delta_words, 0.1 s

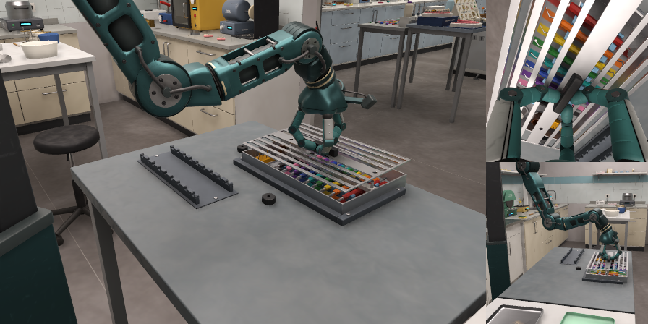R 156 341 793, -1 100 0, -81 -1 -59, 15, tips 0 -20 136, 12 7 135, -12 7 135. Base. Camera 402, -1 42 91, 100 2 0

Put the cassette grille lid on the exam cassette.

R left 2 down 5 tipnear 1 tipleft 2 close 14t500509494i496495496m501496498 B500500500
